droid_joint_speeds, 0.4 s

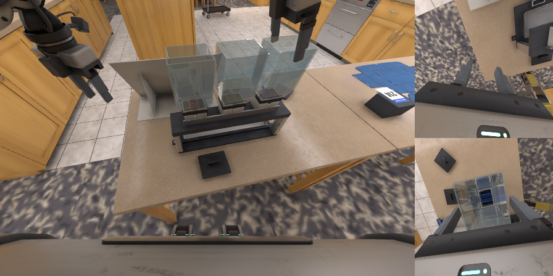R joints 116 26 -104 72 -83 104 119, 532 -211 1134, 7 -30 -95, -98 -21 0, 110. L joints 84 60 -68 103 -89 107 24, 432 301 1051, 1 0 -100, -31 -95 0, 50. Torso joints 429. Base. Head 0 54. Camera 113 0 1292, 58 0 -81, 0 -100 0

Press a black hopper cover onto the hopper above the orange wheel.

[0.42, 0.18, -0.23, -0.02, 0.44, 0.03, -0.23, 0.00, 0.11, -0.08, -0.09, 0.73, 0.26, -0.06, 0.38, 0.54, 0.001, 0.000, 0.000, 0.000, 0.00, 0.00]
